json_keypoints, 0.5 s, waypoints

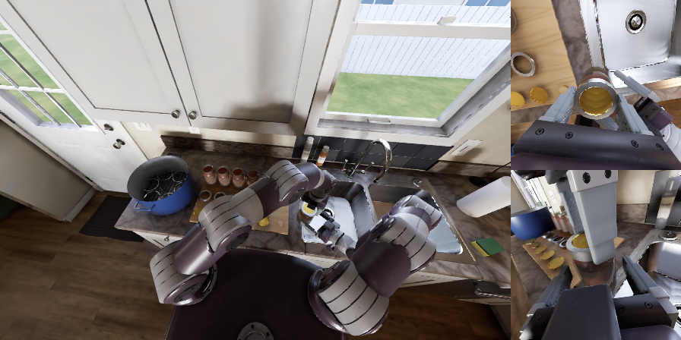R 382 -214 117, 69 68 -25, 70 -71 0, 94. L 399 -197 165, 0 0 -100, -38 -93 0, 70. Base. Camera 18 5 895, 62 8 -78, 12 -99 0
{"right": {"points": [299.6, -295.7, 146.6, 342.0, -173.4, 116.9, 422.0, -254.1, 116.4]}, "left": {"points": [398.8, -197.3, 285.4, 382.3, -239.1, 165.4, 416.5, -155.5, 165.5]}, "base": [0.0, 0.0, 0.000]}

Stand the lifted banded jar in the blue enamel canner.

{"right": {"points": [299.6, -295.1, 146.7, 341.7, -172.7, 116.9, 422.1, -253.5, 116.4]}, "left": {"points": [412.2, -93.7, 328.7, 419.9, -127.6, 208.6, 406.1, -59.1, 208.7]}, "base": [-0.2, 0.2, 0.000]}
